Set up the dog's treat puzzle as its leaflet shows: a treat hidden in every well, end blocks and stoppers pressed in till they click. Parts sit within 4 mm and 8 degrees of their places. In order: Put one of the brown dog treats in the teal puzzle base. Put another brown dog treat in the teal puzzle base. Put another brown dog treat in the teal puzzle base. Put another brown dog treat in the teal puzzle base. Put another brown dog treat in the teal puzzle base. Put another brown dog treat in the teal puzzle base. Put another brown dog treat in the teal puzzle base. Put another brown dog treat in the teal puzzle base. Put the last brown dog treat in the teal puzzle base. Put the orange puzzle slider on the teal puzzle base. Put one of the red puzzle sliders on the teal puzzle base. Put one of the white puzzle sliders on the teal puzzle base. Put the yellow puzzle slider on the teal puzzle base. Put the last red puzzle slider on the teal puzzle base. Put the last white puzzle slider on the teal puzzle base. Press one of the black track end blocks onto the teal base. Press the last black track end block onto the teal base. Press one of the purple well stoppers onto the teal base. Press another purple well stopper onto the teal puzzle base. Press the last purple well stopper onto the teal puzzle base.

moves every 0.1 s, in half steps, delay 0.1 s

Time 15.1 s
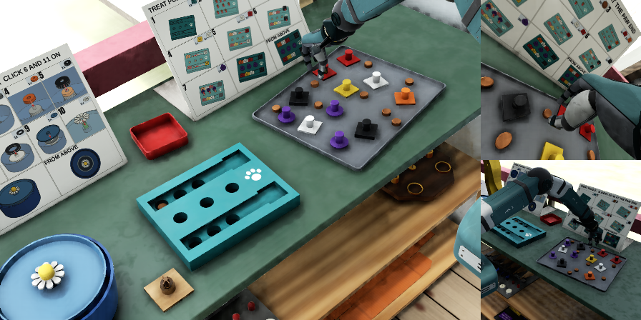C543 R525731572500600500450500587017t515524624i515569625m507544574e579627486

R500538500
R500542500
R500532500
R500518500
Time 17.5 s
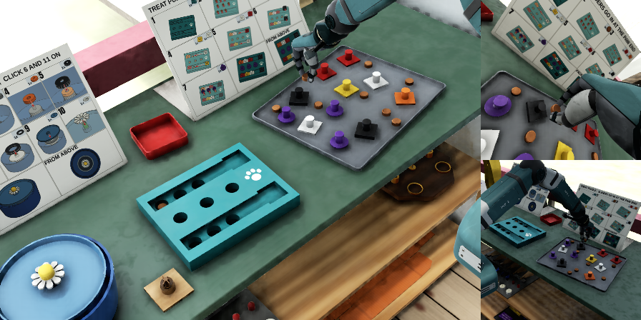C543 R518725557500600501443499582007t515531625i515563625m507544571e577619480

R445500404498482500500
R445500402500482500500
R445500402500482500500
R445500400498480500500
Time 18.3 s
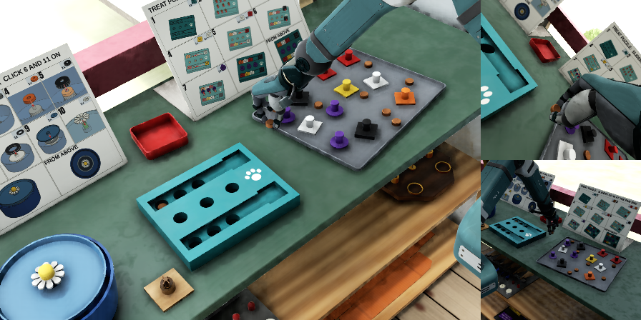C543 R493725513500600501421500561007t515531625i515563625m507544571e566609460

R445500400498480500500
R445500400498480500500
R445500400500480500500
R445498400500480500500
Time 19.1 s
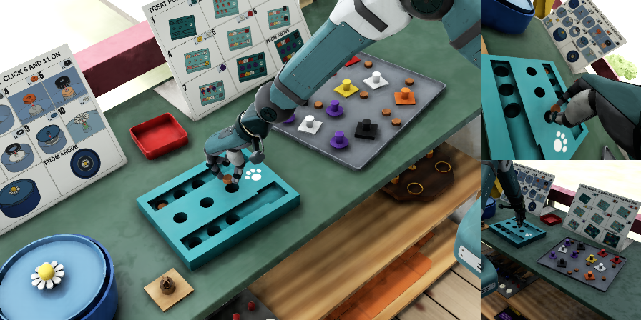C543 R471725473501600501407500536007t515531625i515563625m507544571e557608444

R447500400500482500500
R449502402498482502500
R452506410500484502500
R465514433500488500500
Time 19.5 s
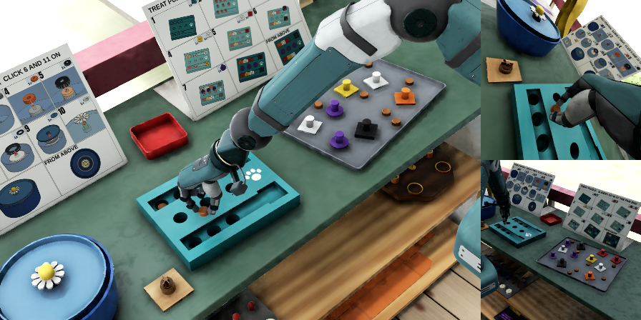C543 R459726450500600501402500520007t515531625i515563625m507544571e550612434

R477520456500492500500
R490514477
hold
hold
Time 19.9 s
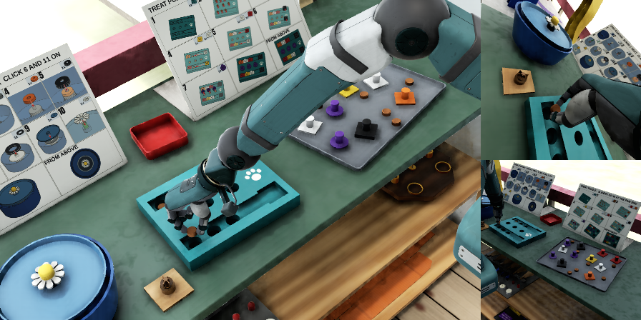C543 R456729444500600500401500517007t515531625i515563625m507544571e548615432

hold
hold
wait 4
R500508498500500500500
R500516498
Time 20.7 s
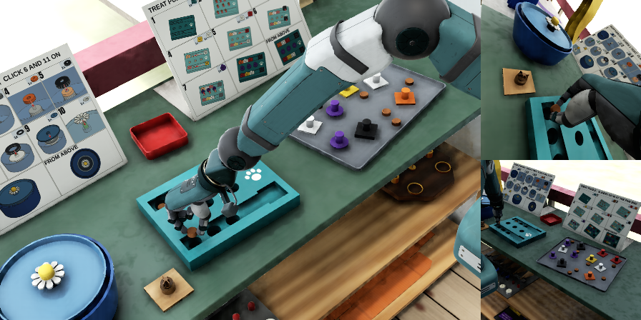C543 R456729444500600500401500517007t515531625i515563625m507544571e547616431

R500518500
R500514500t500503499m500500499
Rt500501500i500499500m500500499
Rt500499500i500501500m500500501
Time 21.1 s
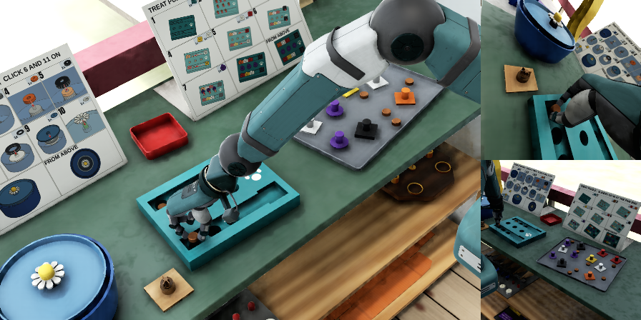C543 R456732444500600500401500517008t515531625i515563625m507544570e546617432

Rt500497500i500503500m500500501
Rt500496500i500504500
hold
Rm500500501
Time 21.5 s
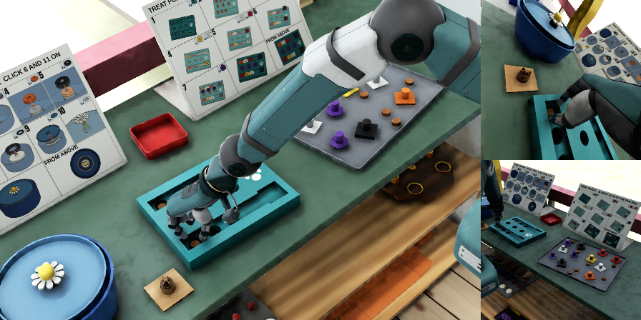C543 R456732444500600500401500517013t515527625i515567625m507544571e546617432

Rm500500502
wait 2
R511484509500502500500m499500501
R527470522500504500500
R547474541500508500500
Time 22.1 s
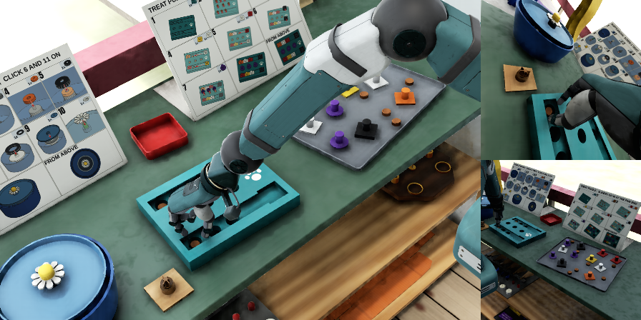C543 R458730445500600500402500518014t515526625i515568626m506544574e547616432

R566490557502510500500
R574498563504508498500
R578498566506506496500t500497500i500502500
R578500566508504497500
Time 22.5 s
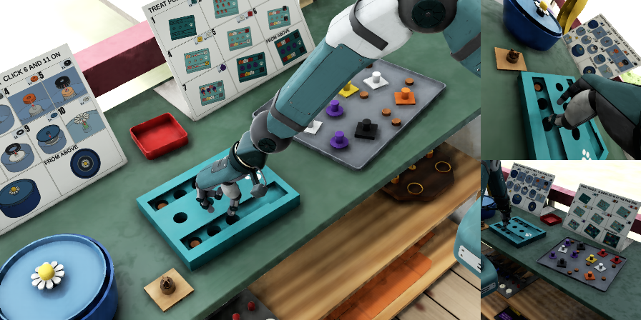C543 R474728459501600503403500525015t515526625i515568626m506544574e556607438

R579500568510502497500
R579500570510502497500
R577500568512502495500
R579500568512502495500
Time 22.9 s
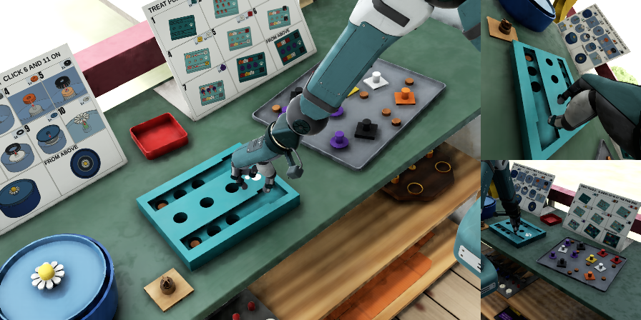C543 R489728471502599510403500526018t515523625i515570626m506544574e561603442

R579500568512502495500
R579502568514502495500
R577500570514502495500
R579500570514504495500
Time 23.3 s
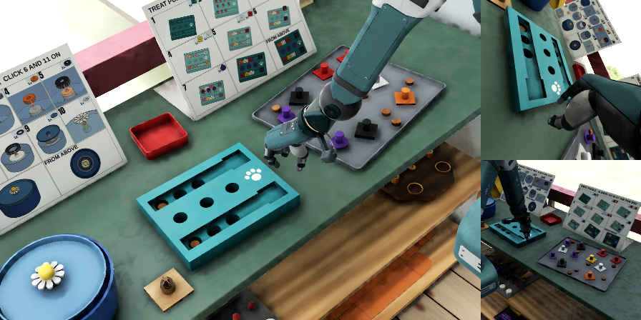C543 R508728488506598521404500528018t515523625i515570626m506544574e570599449

R579500568512506495500
R579500568512506495500
R579502570512508495500
R579502570512510495500
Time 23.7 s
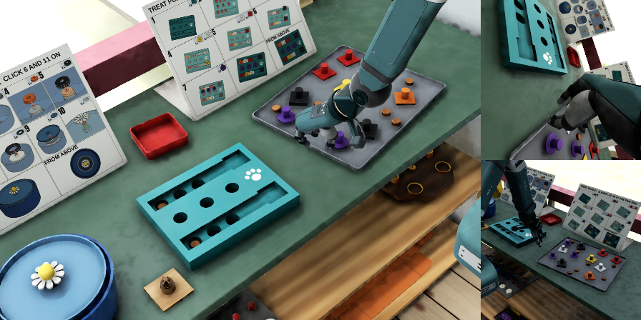C543 R525728502510595530405500532018t515523625i515570626m506544574e577597455

R581502570512510495500
R581500568510512497500
R581500568508516497500
R581500570506518496500
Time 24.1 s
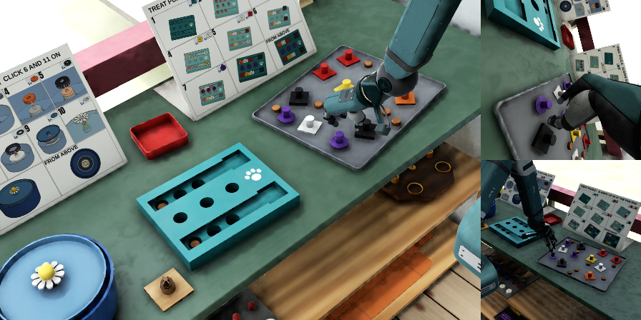C543 R540728515515592535408500540018t515523625i515570626m506544574e582597460

R579500572504520498500
R577502568502520498500
R572506561500520498500
R553514548500516500500
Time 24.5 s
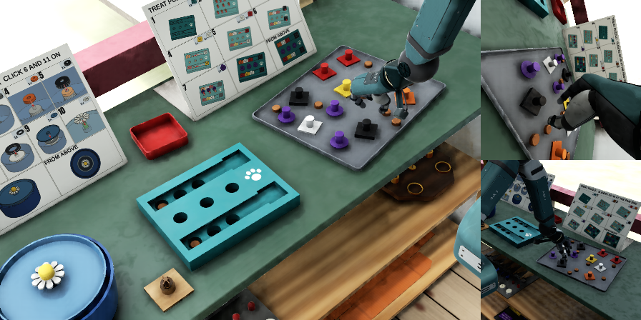C543 R556728529521591534415500553018t515523625i515570626m506544574e589598467

R534520532500510500500
R517514515
hold
hold
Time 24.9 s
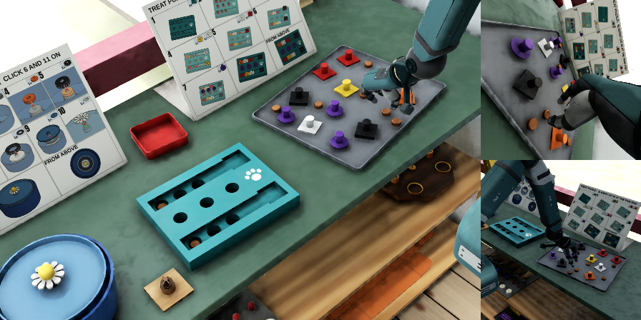C543 R562731535524592533419500558018t515523625i515570626m506544574e591601472

R502500500
hold
hold
R500500500
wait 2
R506520506500502500500
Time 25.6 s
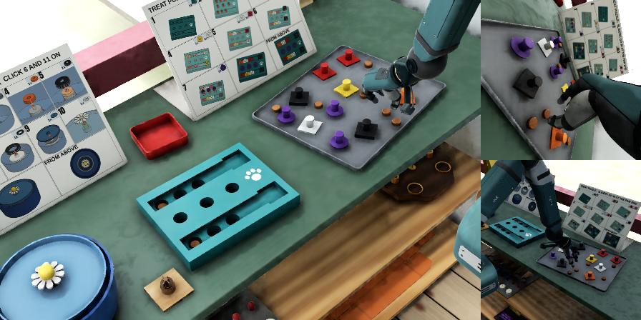C543 R563731535524591533419500558018t515523625i515570626m506544574e591601472

R511538513
R513540515500504500500
R509532513
R506518506
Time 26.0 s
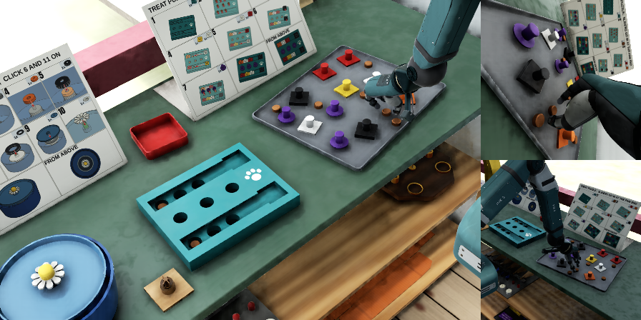C543 R565739538525591532420500560018t515523625i515570626m506544574e590607478

hold
hold
R502502500500500500500t501507500i500495500
hold
Rt501507500i500494500
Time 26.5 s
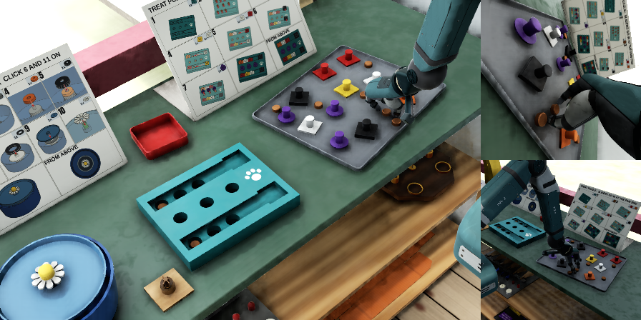C543 R565740538524591533420500560017t515524625i515569626m506544574e590608478

Rt500505500i500494500
Rt500504499i500496499m500500499
Rt501505499i501495499m500500498
Ri501495499m500500497
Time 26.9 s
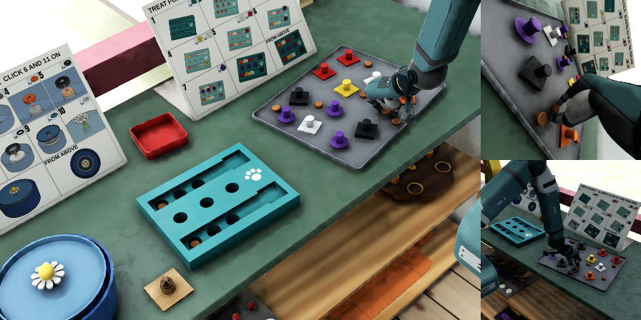C543 R565740538525591533420500560008t514531625i515564626m506544574e590608478

R500502500
hold
hold
R495478490500498500500
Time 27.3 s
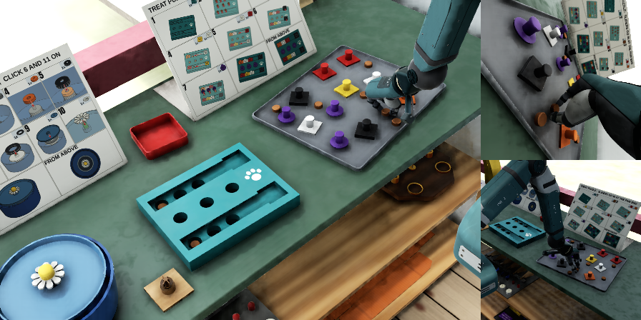C543 R565740538524591533420500560007t515531625i515563626m506544571e590608478

R483454479500494500500
R467440462500490500500
R450442448500484500500
R434458437500480500500
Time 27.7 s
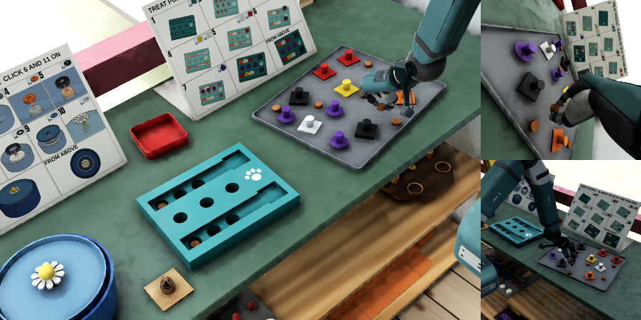C543 R560730532522591534417500555007t515531625i516563626m506544571e591601471

R425478430498478500500
R419492428498476500500
R417498428500474500500
R415502426500474500500
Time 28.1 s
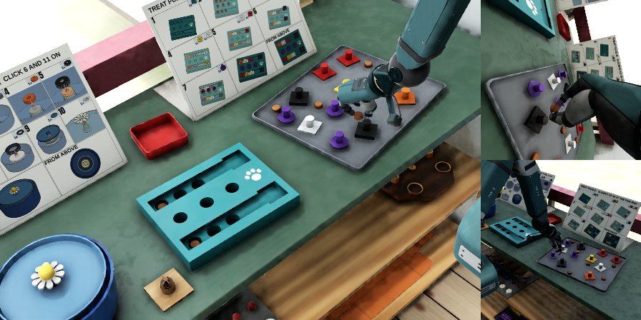C543 R541725516516591538407500537007t515531625i516563626m506544571e584595459

R415502426498474500500
R415502426498476500500
R415502424500476502500
R415500424500474502500
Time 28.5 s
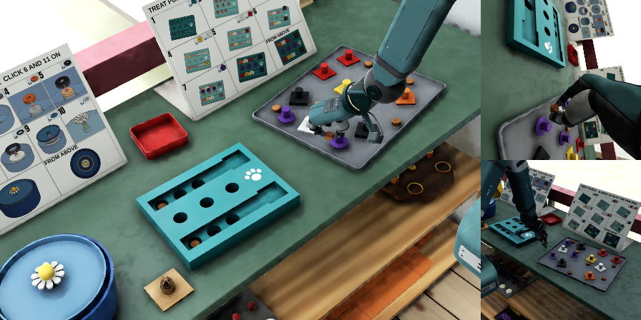C543 R524725500508591540402500519007t515531625i516563626m506544571e577596453

R413500424500474500500
R415500424498476500500
R415500424498478502500
R415502424500478502500
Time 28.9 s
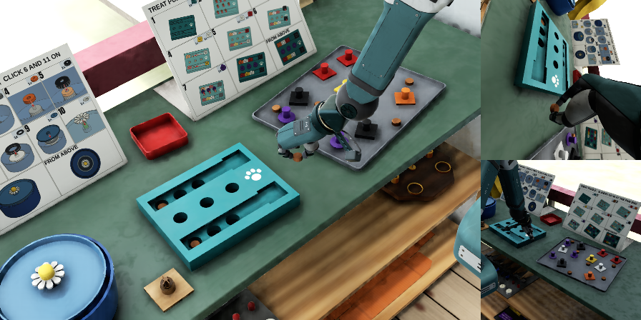C543 R508725487502591541400501503007t515531625i516563626m506544571e571597448

R415502424500478502500
R417500424500478500500
R417500424500480500500
R417498424500480502500
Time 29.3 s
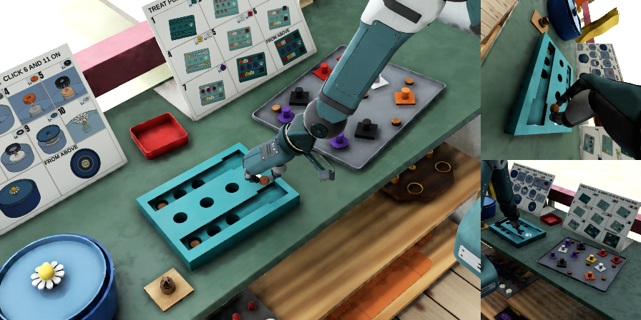C543 R487725469494591541401501485007t515531625i516563626m506544571e562601439

R419500426500482502500
R421502428500484500500
R427506433498486500500
R448514448500490502500
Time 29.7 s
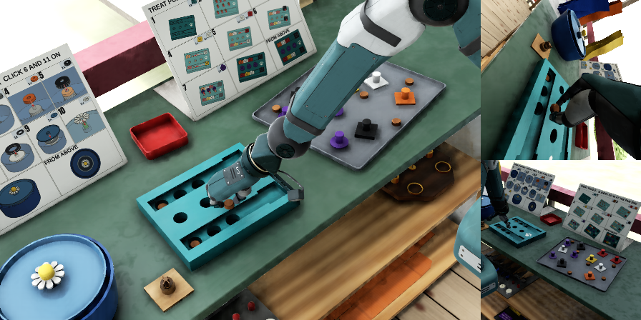C543 R472726456490591540404501474007t515531625i516563626m506544571e557605435

R468520468500492502500
R485514483
hold
R500500498
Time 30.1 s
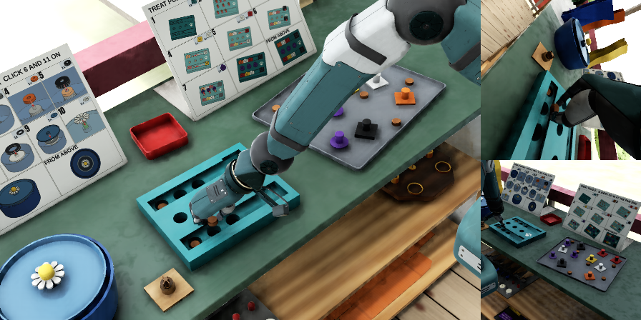C543 R465729450488591539405500469007t515531625i516563626m506544571e552610432

hold
hold
hold
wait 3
R500512502
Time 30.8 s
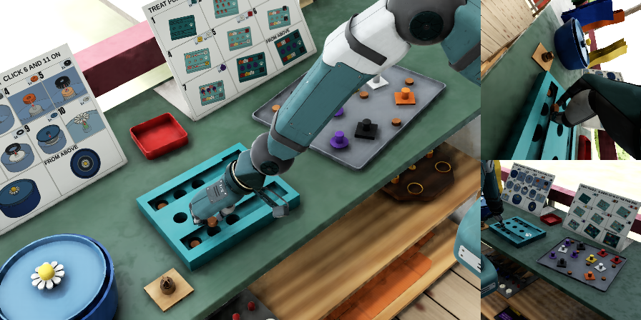C543 R465729450487591539405500469007t515531625i516563626m506544571e552610432

R500526502
R500530502
R500524500500500500500t500503499i500497499
R500512500t500501500i500499500
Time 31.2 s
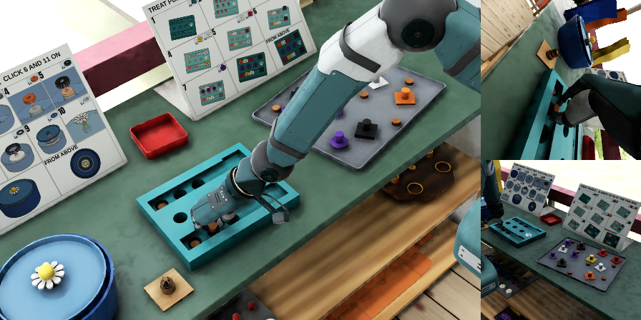C543 R465734450488591539405500470007t515531625i516563626m506544571e550613432

Rt500499500i500501500
Rt500497500i500503500
Rt500495500i500505500
Rm500500502
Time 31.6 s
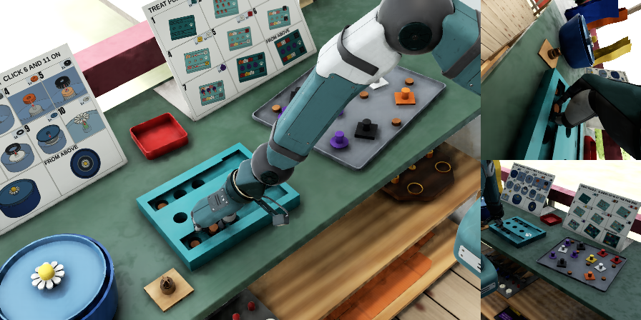C543 R465735450488591539405500470010t515529625i516565626m506544571e549614432

hold
Rt500500499i499500499m500500502
Rm500500502
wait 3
R510478497
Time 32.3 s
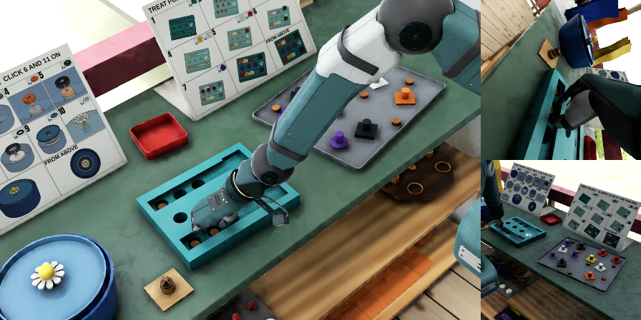C543 R465735450488591539405500470014t515526624i515568625m506544574e549614432

R522460500
R544464525500506500500
R564480555498514500500
R571492569496520498500
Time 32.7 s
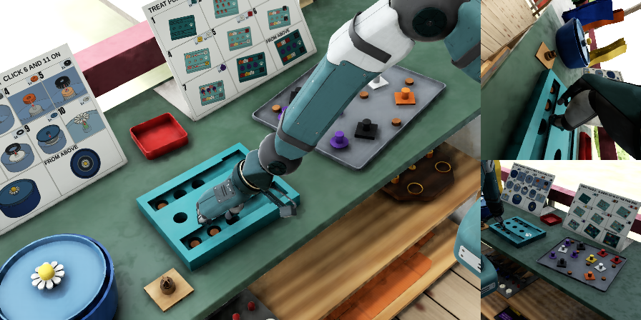C543 R472728454489591539404500473014t515526624i515568625m506544574e556606434

R573498575494524498500t500498500i500502500
R573500577494526498500
R575500580492528499500
R574500582492530499500
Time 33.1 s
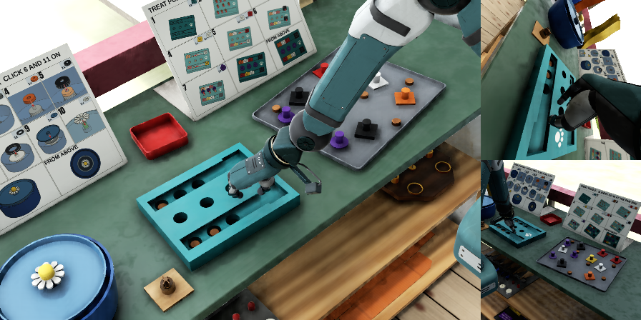C543 R488728469496593536400500491017t515525624i515569625m506544574e562602441

R572498581492532499500
R573500579490532499500
R571500577490534499500
R569498575490534501500
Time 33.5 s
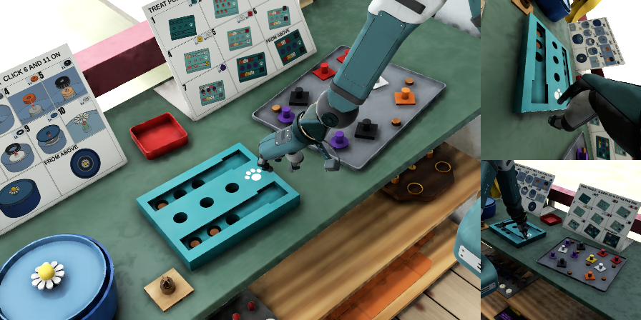C543 R502728483503595530401500512017t515524624i515569625m506544574e567600447

R567498575492534501500
R567500573492532501500
R565500571492532503500
R565500569492534503500
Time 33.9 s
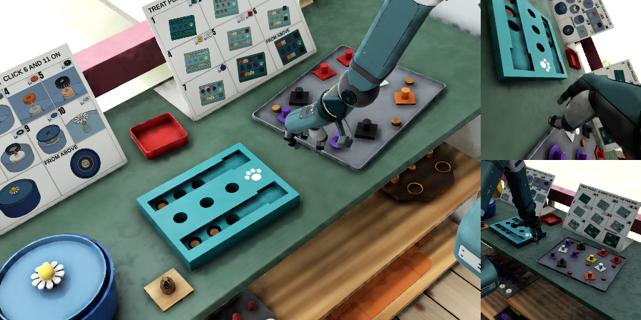C543 R517728499508597521407500537017t515524624i515569625m506544574e574598454

R565500569492534503500
R565498569492534505500
R567500567494534506500
R567500567494532506500
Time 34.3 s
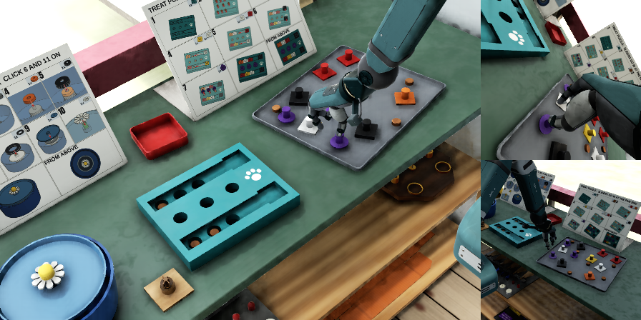C543 R530728513509599512420500560017t515524624i515569625m506544574e580598460

R569500569494532506500
R571498573496534506500
R573500573495534508500
R575500574496534506500
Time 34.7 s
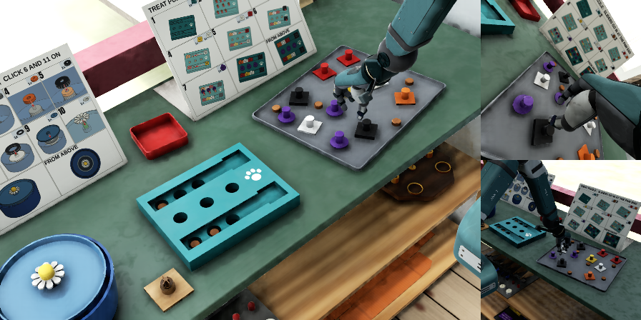C543 R544728527506600505437500578017t515524624i515569625m506544574e587599467

R577500576496532506500
R579500578498532506500
R581500576500530506500
R581500576500524502500
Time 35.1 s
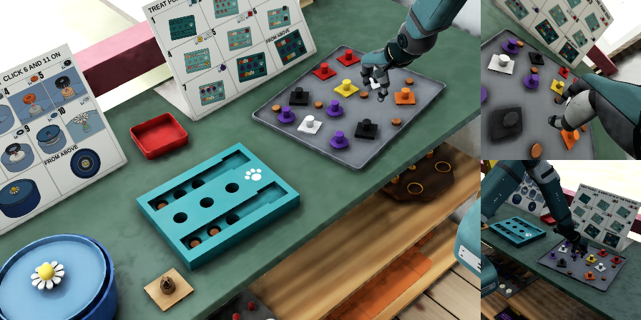C543 R560728543501600500459500591017t515524624i515569625m506544574e594602474

R579500576500520500500
R575502574500518500500
R569504567502516500500
R553512548502510500500
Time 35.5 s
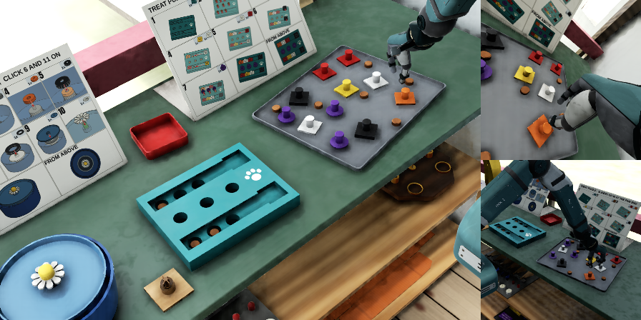C543 R576728559500600499475501597017t515524624i515569625m506544574e601606480

R534520528500506500500
R517514515
R506506504
R504500500502500500500
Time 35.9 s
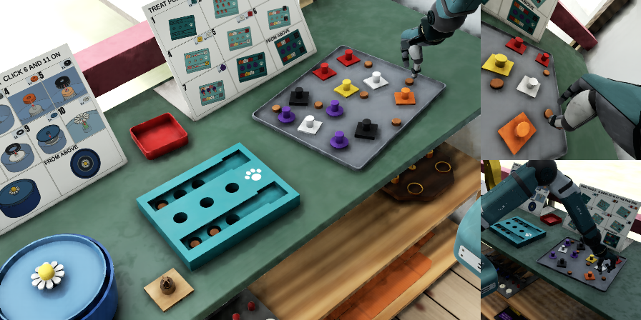C543 R584731567500600499481501598017t515524624i515569625m506544574e604610485

hold
R500500500
hold
hold
hold
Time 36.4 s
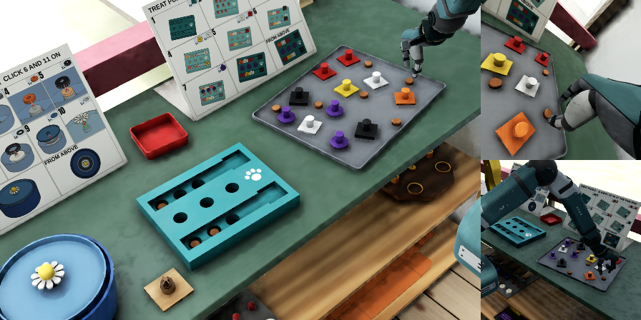C543 R584731567500600500481500598017t515524624i515569625m506544574e604610485

hold
R500520500
R500538498
R500540500
R500532500
